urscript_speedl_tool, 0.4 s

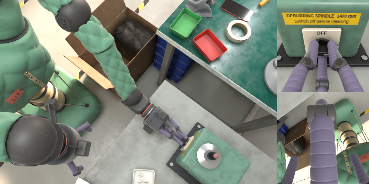R -167 585 24, 0 100 0, -63 0 -78, 102. L 159 799 60, 76 12 -64, -52 -47 -71, 17. Camera 1659, 0 96 29, 100 0 0

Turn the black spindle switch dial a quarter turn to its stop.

speedl(in_tool([0.000, 0.000, 0.000, 0.00, 0.00, 0.00]), a=5) # right
rq_move(0) # right
speedl(in_tool([0.000, 0.000, 0.000, 0.00, 0.00, 0.00]), a=5) # left
rq_move(114) # left
